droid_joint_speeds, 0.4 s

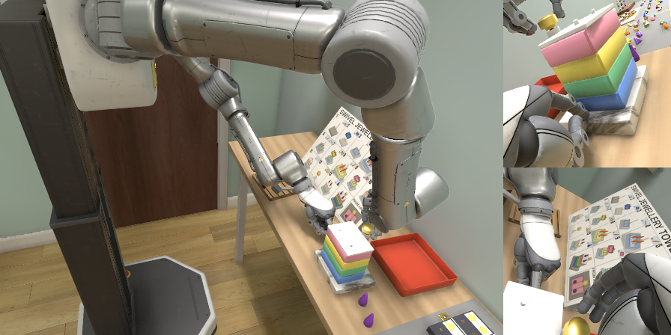R joints 83 67 -143 88 32 28 40, 591 -398 970, 1 0 -100, 41 91 0, 40, tips 14 22 134, 25 79 135, 6 78 135, -11 44 71. L joints 46 -4 -90 51 12 -15 59, 536 -274 817, -1 -27 -96, -59 78 -21, 0, tips 27 -85 102, 31 -118 132, 5 -44 71, -11 -41 63. Torso joints 912. Base. Camera 82 -842 1550, 30 76 -58, 94 -33 6

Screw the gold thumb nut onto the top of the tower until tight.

[-0.29, -0.33, 0.40, -1.10, -1.45, 1.41, -0.15, 0.62, 0.000, 0.000, 0.000, 0.000, 0.000, 0.000, 0.000, 0.000, 0.000, 0.000, 0.000, 0.000, 0.01, 0.02, 0.00, 0.04, 0.00, -0.02, 0.01, 1.00, 0.000, 0.000, 0.000, 0.001, -0.002, 0.000, 0.000, 0.000, 0.000, 0.000, 0.000, 0.000, -0.007, 0.000, 0.000, 0.000]
